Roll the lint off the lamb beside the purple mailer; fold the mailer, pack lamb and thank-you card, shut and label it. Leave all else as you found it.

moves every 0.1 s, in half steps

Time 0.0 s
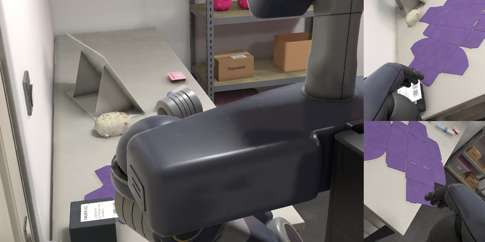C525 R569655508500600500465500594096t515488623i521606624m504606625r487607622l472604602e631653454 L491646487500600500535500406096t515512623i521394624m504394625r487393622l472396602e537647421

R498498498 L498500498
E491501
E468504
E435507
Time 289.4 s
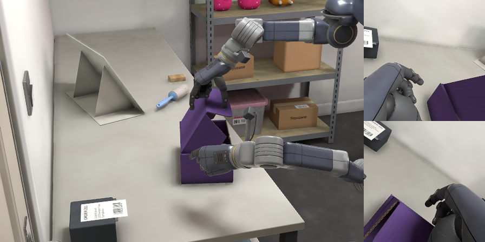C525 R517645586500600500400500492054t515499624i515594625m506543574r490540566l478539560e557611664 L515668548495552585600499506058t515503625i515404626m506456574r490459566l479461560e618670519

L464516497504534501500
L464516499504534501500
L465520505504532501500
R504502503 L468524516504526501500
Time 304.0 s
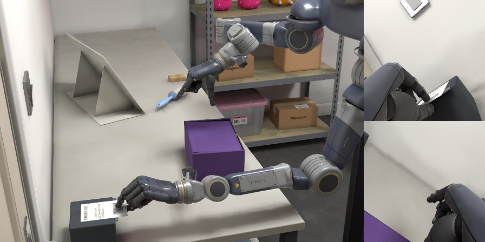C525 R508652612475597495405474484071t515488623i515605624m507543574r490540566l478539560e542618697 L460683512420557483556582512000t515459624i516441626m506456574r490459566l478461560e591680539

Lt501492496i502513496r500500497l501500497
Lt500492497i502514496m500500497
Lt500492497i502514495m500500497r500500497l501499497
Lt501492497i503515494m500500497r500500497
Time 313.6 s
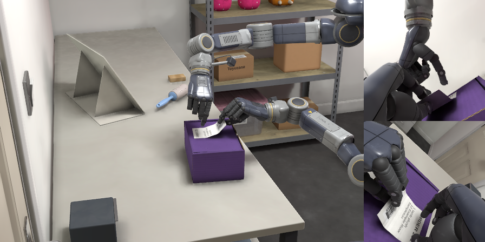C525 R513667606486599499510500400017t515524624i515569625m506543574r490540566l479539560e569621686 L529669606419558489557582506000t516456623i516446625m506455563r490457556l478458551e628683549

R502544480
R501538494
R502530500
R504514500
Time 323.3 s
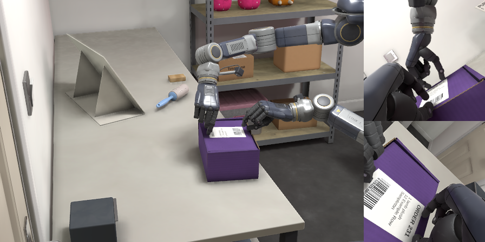C525 R518673606485599499507500400019t514524624i515571625m506544575r491540566l478539559e571627689 L550674607427569497568573506000t517458621i515438625m507456574r490460566l479461560e660687561

R474520496t502502500i501497500m500499499 L461534486
R464520495t500511498i501489498m500499498r500500499l501500499 L453536485
R456520494t500523494i503479494m500500497r500500497l501500497e493498471 L449536487
R456520496t499528490i504474490m500500497e493496471 L449536489
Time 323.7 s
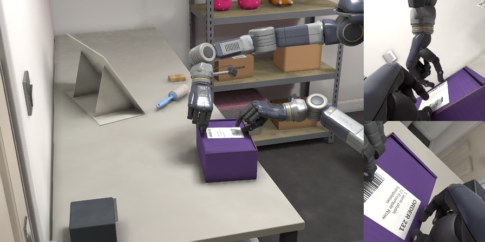C525 R512674605485599500507501400000t518536621i517555621m506544572r491540564l479539558e569625683 L544673606428569497569573505002t511464623i515438625m507456574r490460566l479461560e647687553

R460518496t496493502i499509503m500500499r500500499l500500499 L449538489t495539501
R468514495t496481505m500500502r500500502l500500502 L453540489t497539501
R474512497t496477506i497517505l500500502 L459540490t500538502
R480518500t497480504i498515503m500500502l500500502 L464536495t502538502
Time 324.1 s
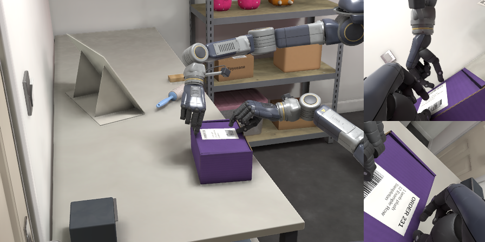C525 R507673604485599499508500400007t516530623i516561624m506544573r491540565l479539558e568624677 L540673606428569496569572505005t508466622i515438625m507456574r490460566l479461560e639685550

R484520500t498483502i498513502r499500501 L466532495t505536502e475496490
Ri498511501 L464526496t506535502
R485522507t497486501 L464520500t508532502
Ri499503500 L472512503t509528502
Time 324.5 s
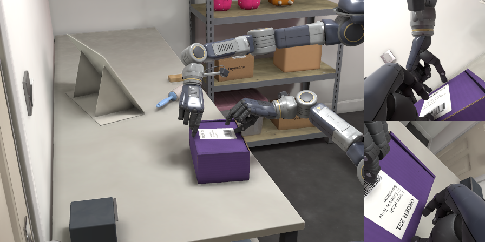C525 R506673603485599499507500400022t515522625i514574626m506543574r490540566l479539559e568624676 L537671605428570496570572506012t509474624i515438625m507456574r490460566l479461560e632684548

Rt498491500 L483506504t510525502
Ri500499500 L489508505t511520502
Rt498493501i501497500 L493512507t511515501
R495520510t498494501i501495500 Lt511511501
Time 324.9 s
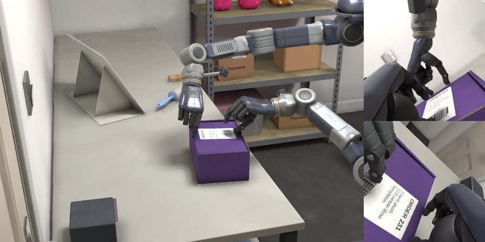C525 R506673603485599500507501400023t515520624i514574626m506543574r490540566l479539559e568624676 L536670605429570495570571506020t511481625i515438625m507456574r490460566l479461560e630683548

Rt498495501 Lt512508501
Rt498496501i501495499 Lt513505501
Rt498497501i501495499 Lt513503501
Ri501495499 Lt513500501
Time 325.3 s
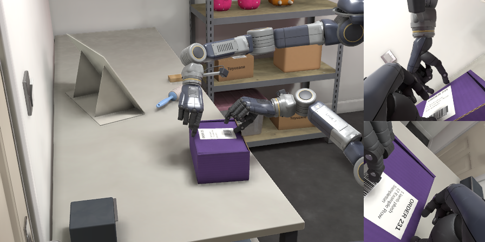C525 R506673603485599500507501400021t515521625i515571625m506543574r490540566l479539559e568624676 L536670605429570495570571506018t512480626i515438625m507456574r490460566l479461560e631683548

Rt498498500i501495499 Lt513498501
Lt512497500
R501516508t498499500 L497510508t509496500
R507508507i501496500 L505504507t507495499
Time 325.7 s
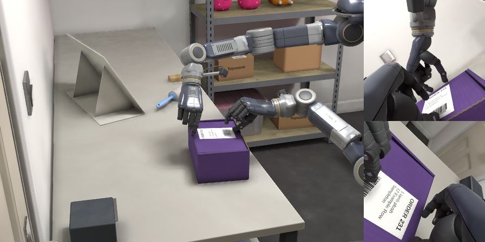C525 R505673604485599500507501400020t513521624i515570625m506543574r490540566l479539559e568624676 L536671606429571495570571506013t520475626i515438625m507456574r490460566l479461560e631683548

R511500507t500500501 L509496507t505495499
R515492508t500500501 L514486505t501496499
R524486504t501501500 L516480504t493496499
R534482503t501503500i500499500 L512478501t492497499
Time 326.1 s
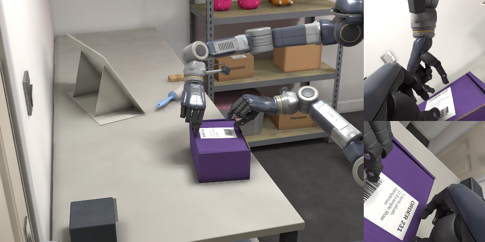C525 R509671605485599500507501400018t513522625i516566625m506543574r490540566l479539559e568624680 L539668607429570495570571506008t520470625i515438625m507456574r490460566l479461560e632684549

R528486501t502503499i500502500 L506484499
R512496501i499503500
Lt499500500
L500500500t499500500
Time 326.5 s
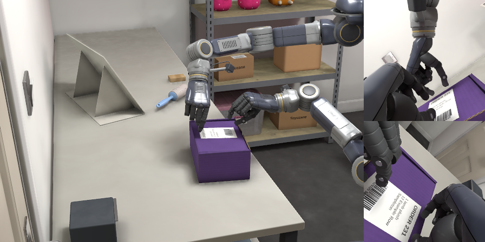C525 R511670605486599499507500400017t515524624i515569625m506543574r490540566l479539559e569624683 L539667607429570495570571506007t516468624i515438625m507456574r490460566l479461560e631683549

hold
hold
hold
R505500494500498500500 L524500500499498506500
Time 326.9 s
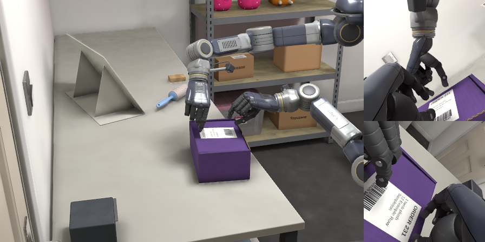C525 R511670605486599499508500400017t515524624i515569625m506543574r490540566l479539559e569624683 L539666607428570495569572506007t515469624i515438625m507456574r490460566l479461560e630683549

R507502491500496500500e497492492 L548502503497496510500
R509502493e498494496 L564508504
R508500499500500500500 L568516505
R508502501 L552526505
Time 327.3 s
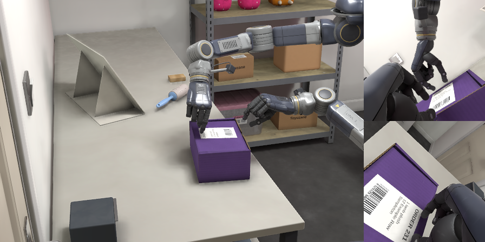C525 R512671604486599499509500400017t515524624i515569625m506543574r490540566l479539559e569623683 L552669607426567493567574506007t515469624i515438625m507456574r490460566l479461560e649687554

R506502501 L534536505
R504502500 L522548502
R504504500 L512560501
R504506498 L500562498
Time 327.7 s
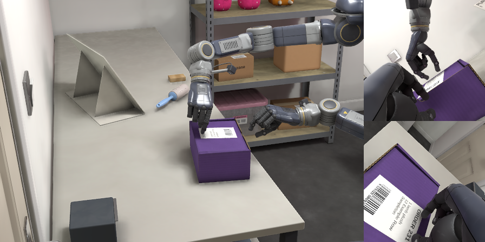C525 R513672604486599499509500400017t515524624i515569625m506543574r490540566l479539559e569624683 L556680608426567493567574506007t515469624i515438625m507456574r490460566l479461560e671684566

R502508498 L488548497
R502508500 L482532496
R502510500 L484518496
R504510500 L488508497
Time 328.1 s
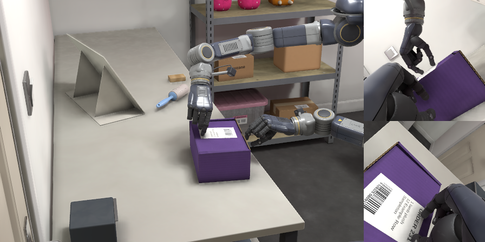C525 R513673604486599499509500400017t515524624i515569625m506543574r490540566l479539559e569625683 L552686608426567493567574506007t515469624i515438625m507456574r490460566l479461560e670685565

R504512500 L494502499
R502514500 L498500500
R502514500
R508514501
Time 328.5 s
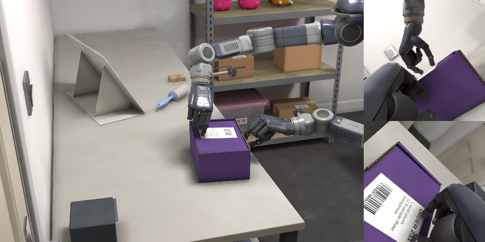C525 R513673604486599499509500400017t515524624i515569625m506543574r490540566l479539559e569625683 L552687608426567493567574506007t515469624i515438625m507456574r490460566l479461560e668685564

R522512502i500501501
R534512503
R542512504
R544512504t502500501
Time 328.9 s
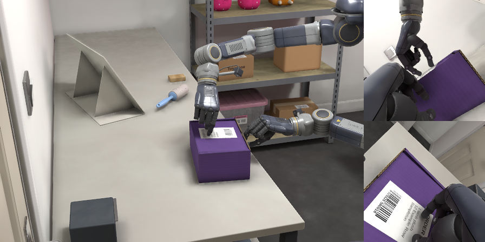C525 R519673604485599498509499400017t514524624i514569626m506543574r490540566l479539559e571626688 L551687608426567493567574506007t515469624i515438625m507456574r490460566l479461560e668685564

R544512504e510502525
R542512504i501501500
R542512504
R542512504t503500500
